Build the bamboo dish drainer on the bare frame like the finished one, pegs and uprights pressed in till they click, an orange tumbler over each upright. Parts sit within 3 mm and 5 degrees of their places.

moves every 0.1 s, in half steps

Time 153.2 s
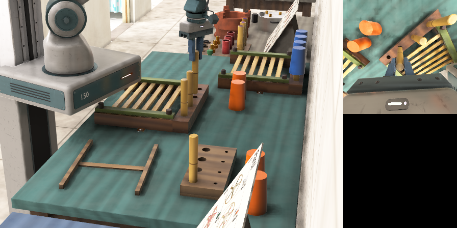C524 R518651702499600499424499435021e475524667

R498518498
hold
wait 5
R500506500
R502510500
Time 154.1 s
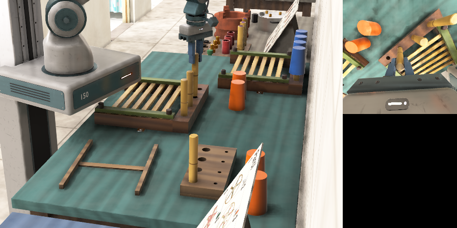C524 R517654702499600499424499435021e477526668

R502514500
R500518500
R498528500
R500536500
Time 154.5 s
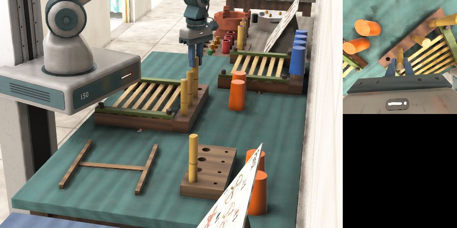C524 R518658702499600499424499435021e479528669

R500538500
R500536500
R500532500
R500524500
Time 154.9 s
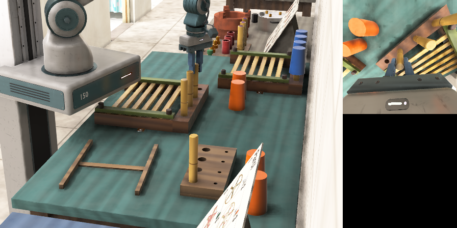C524 R517663702499600499424499435021e482530671

R500522500
hold
hold
R500518500
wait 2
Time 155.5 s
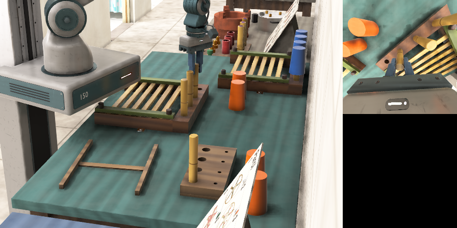C524 R518663702499600499424499435021e482531672

R500508500e504502493
R500500500
R500498500
hold
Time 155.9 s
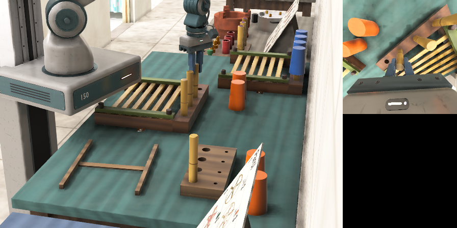C524 R518663702499600499424499435021e482531670

hold
R500498500500500500515
hold
hold
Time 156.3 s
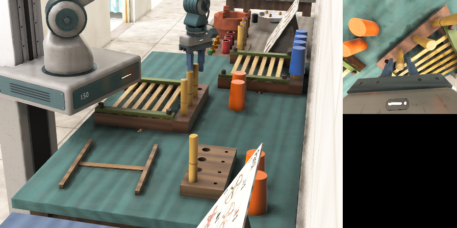C524 R518663702499600499424499435036e482530670

hold
R500482500
R500442500
R499428475
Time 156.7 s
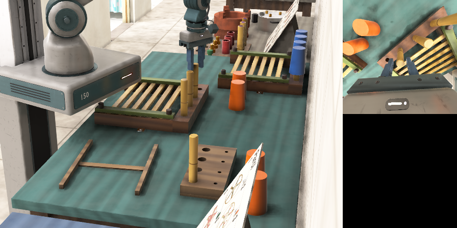C524 R518657702499600499424499435036e479527668

R497446434
R497472405
R497486395
R497492393500500500506
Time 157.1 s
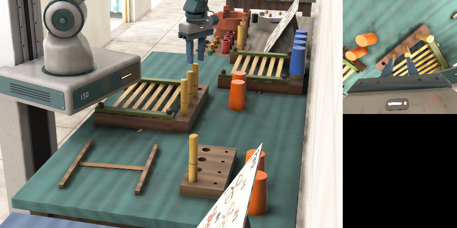C524 R517648684499600500424499435036e470520657

R497494393
R497496393
R497496393
R498498391
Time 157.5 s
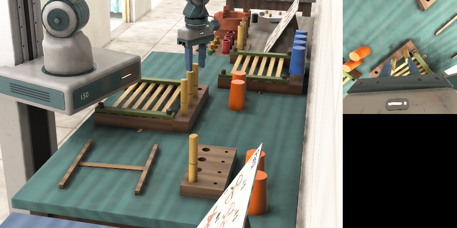C524 R515646661499600500424499435042e465518647

R498498391
R497500393
R497500393
R497500393e488504451
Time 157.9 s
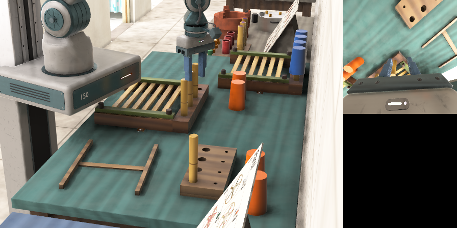C524 R514646638499600500424500435042e462517637

R500500392
R498502391
R497504393
R497504395
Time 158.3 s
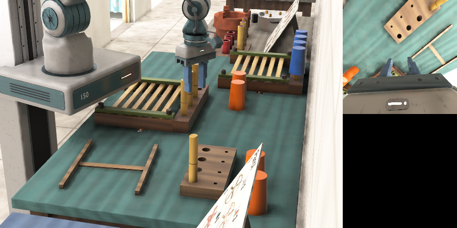C524 R513646617499600500424500435042e459519626

R497504393
R497504393
R497506393
R497508393
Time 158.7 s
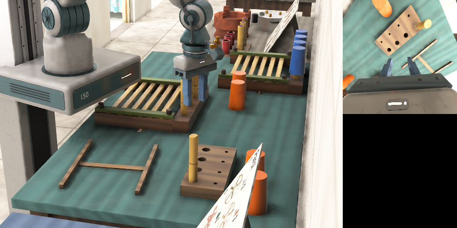C524 R512646594499600501424500435042e458523616

R498510391
R497514393
R498522398
R499528424e502536449
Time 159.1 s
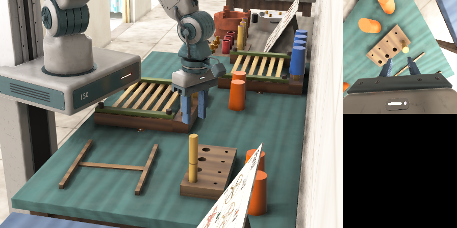C524 R511649568499600501424500435042e459530604

R499530463
R499524494
hold
hold
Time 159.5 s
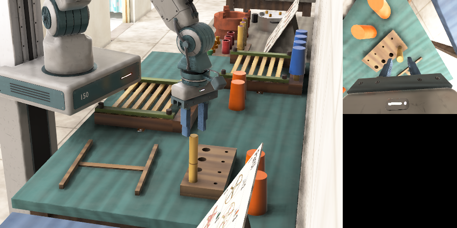C524 R511654564499600501424500435042e459534599

hold
hold
hold
R500534500
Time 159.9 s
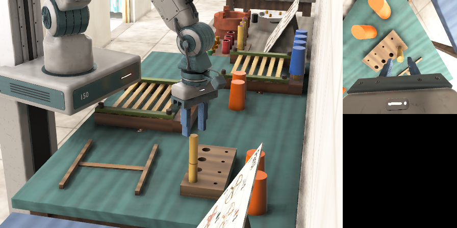C524 R511654564499600500424500435042e459534599

R500564498
R500554498
R500524500
hold
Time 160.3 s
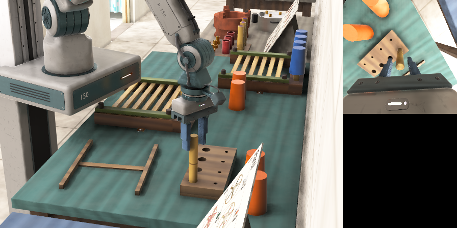C524 R511663564499600500424500435042e463539596

hold
R500502498500500500460
R500502500500500500460
R500502500500500500469
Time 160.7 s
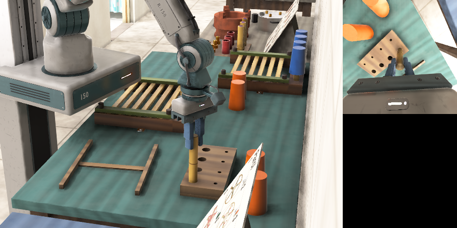C524 R511663564499600500424500435021e463539596

R500502500
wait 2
R500456500
R501412506
R499408535
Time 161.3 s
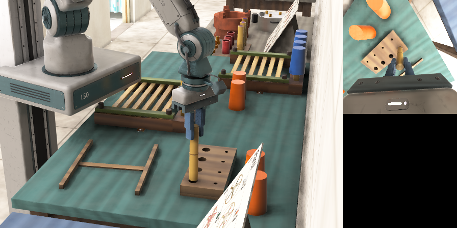C524 R511653564499600500424500435021e459533600

R501432566
R505450587
R505456597
R504462601
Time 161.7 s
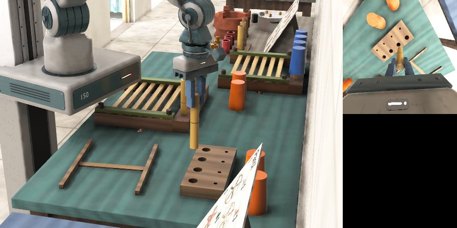C524 R512640581499600500424499435021e455523613

R504466601
R506468601
R505468603
R505470603
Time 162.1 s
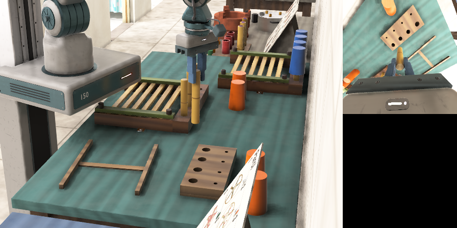C524 R514633603499600500424499435021e452516627

R505472603
R503472603
R503474603
R505476603
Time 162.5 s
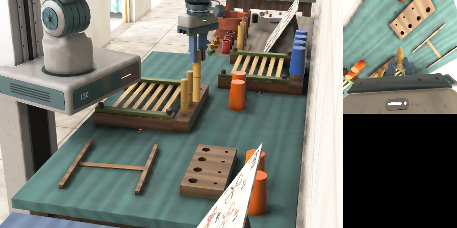C524 R515627623499600500424499435021e449512638

R505478605
R505480605
R505480605
R505482605
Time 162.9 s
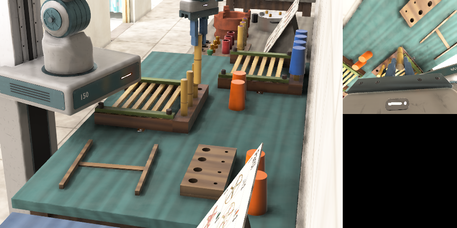C524 R517621649499600499424499435021e447511645

R505484605
R505488605
R505490607e520506512
R505494607
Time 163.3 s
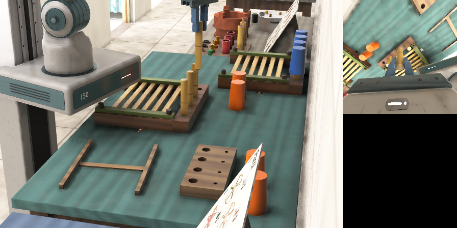C524 R519618672499600499424499435021e449511650

R505498605
R505502607
R505508607
R505518605
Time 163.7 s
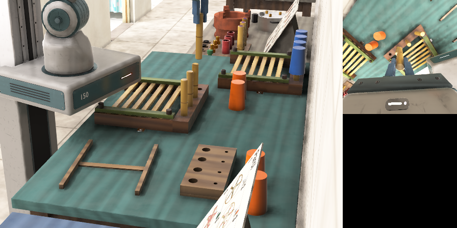C524 R520618695499600499424499435021e458514654

R505528603
R505544597
R503560584
R504580560
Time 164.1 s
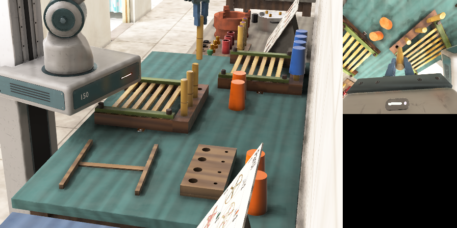C524 R522627716499600499424498435021e471521663

R503596537
R501606516
R500602502e549542522
R498574498
